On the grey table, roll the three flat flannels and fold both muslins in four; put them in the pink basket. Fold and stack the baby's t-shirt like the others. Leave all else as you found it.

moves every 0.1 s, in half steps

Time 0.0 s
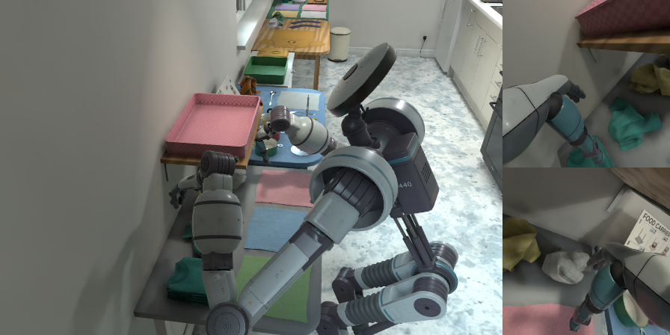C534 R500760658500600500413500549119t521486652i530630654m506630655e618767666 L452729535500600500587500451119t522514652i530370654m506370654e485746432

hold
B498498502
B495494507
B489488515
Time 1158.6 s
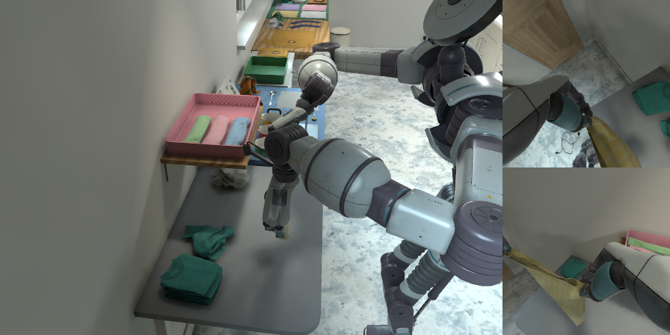C534 R526689550501588453400500496000t521545655i530563655m506564655e577654690 L516690471506587550512450586000t521449654i530433655m506438654e602633392

R501500510t501513496
R503500508
hold
hold
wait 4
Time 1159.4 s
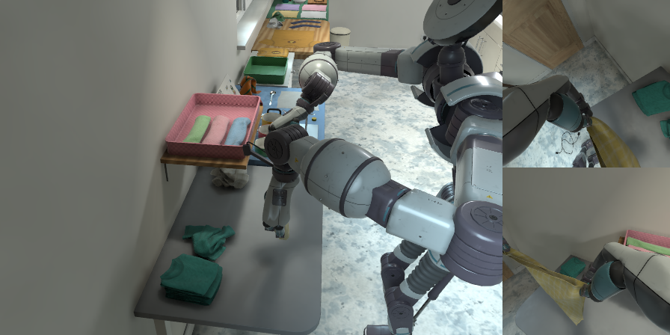C534 R527689551502588453400500496000t521545655i530564655m506564655e578654691 L516690471507587550512450586000t521449654i530433655m506438654e602633392

R500500500
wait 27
Rt501512497
hold
hold
hold
Ri500492497
hold
hold
hold
hold
Lt502481493i499513494m500505497
Lt502478492i499516494m500506497
Lt502477491i499516493
hold
hold
hold
hold
R500500502
R500500506
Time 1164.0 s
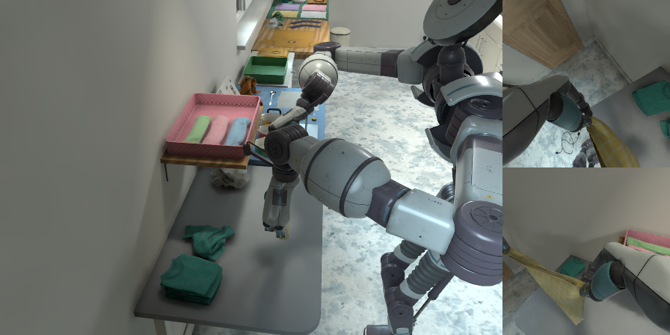C534 R527689551502588453400500496000t522546655i530564655m506563655e579654691 L516690471506587550512450586000t521449653i530433655m505438654e602633392

R501500508
R501500508
hold
hold
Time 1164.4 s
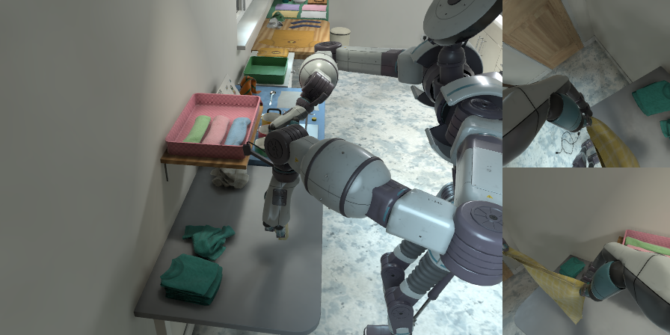C534 R527689553502588453400500496000t522546655i530564655m506563655e580654692 L516690471506587550512450586000t521449653i530433655m505438654e602633392

hold
hold
hold
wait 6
R502500504
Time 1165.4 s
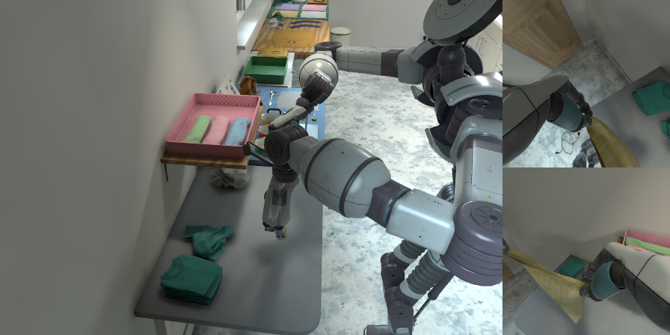C534 R527689553502588453400500496000t522546655i530564655m506563655e580654692 L516690471507587550512450586000t521449653i530433655m505438654e602633392

R502500506
R501500508
R501500508
R500500506 Lm501506497
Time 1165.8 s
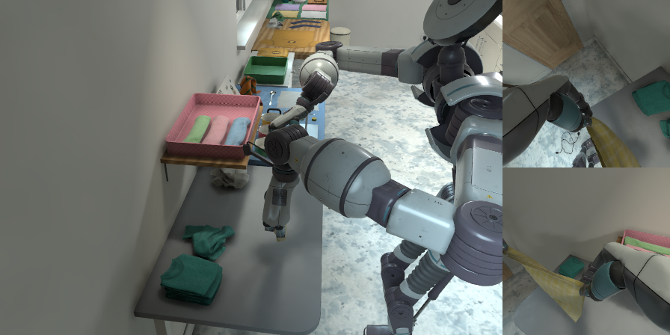C534 R527689554502588453400500496000t522546654i531564655m506563655e581654693 L516690471506587550512450586000t521449653i530433655m505438654e602633392

hold
hold
hold
hold
